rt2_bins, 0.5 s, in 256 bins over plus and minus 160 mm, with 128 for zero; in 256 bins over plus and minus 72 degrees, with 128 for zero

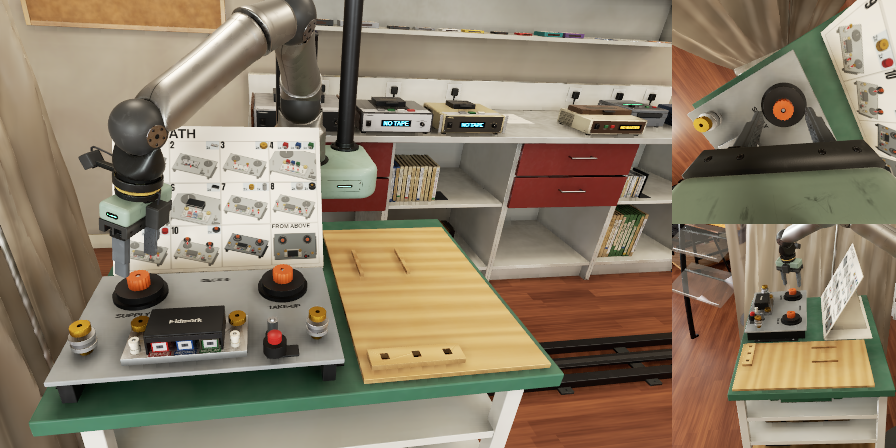R 583 -312 121, -7 -17 -98, -91 40 -1, 60. Base. Camera 1234 -108 509, -88 17 -45, 16 99 5

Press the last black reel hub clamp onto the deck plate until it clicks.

0 100 143 197 128 128 128 116 128 128 128
